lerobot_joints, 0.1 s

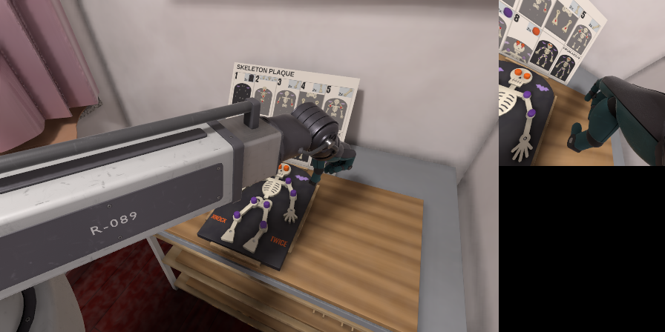R joints 9 82 52 11 -46 -18, 679 -61 914, 0 0 -100, 100 7 0, 28, tips 16 16 107, 16 80 107, 6 37 87, -9 31 78, -18 32 70. Torso joints 691. Base. Camera 228 -307 1382, 49 57 -66, 72 -69 -6
{"j1.pos": 9.3, "j2.pos": 81.7, "j3.pos": 51.8, "j4.pos": 11.1, "j5.pos": -45.9, "j6.pos": -18.4, "grip.pos": 30, "thumb_x.pos": 15.9, "thumb_y.pos": 15.6, "thumb_z.pos": 107.0, "index_x.pos": 15.8, "index_y.pos": 80.1, "index_z.pos": 106.5, "middle_x.pos": 5.8, "middle_y.pos": 36.5, "middle_z.pos": 86.8, "ring_x.pos": -8.8, "ring_y.pos": 31.3, "ring_z.pos": 78.3, "little_x.pos": -18.5, "little_y.pos": 32.2, "little_z.pos": 69.8, "t1.pos": 690.9, "forward.pos": 0.0, "left.pos": 0.0, "turn_left.pos": 0.0}

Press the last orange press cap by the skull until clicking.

{"j1.pos": 13.2, "j2.pos": 81.7, "j3.pos": 47.7, "j4.pos": 10.5, "j5.pos": -45.8, "j6.pos": -18.2, "grip.pos": 30, "thumb_x.pos": 15.8, "thumb_y.pos": 15.2, "thumb_z.pos": 106.7, "index_x.pos": 15.2, "index_y.pos": 80.6, "index_z.pos": 106.3, "middle_x.pos": 5.7, "middle_y.pos": 36.6, "middle_z.pos": 87.0, "ring_x.pos": -8.7, "ring_y.pos": 31.0, "ring_z.pos": 78.2, "little_x.pos": -18.1, "little_y.pos": 32.6, "little_z.pos": 70.0, "t1.pos": 690.9, "forward.pos": 0.2, "left.pos": -0.1, "turn_left.pos": 0.0}
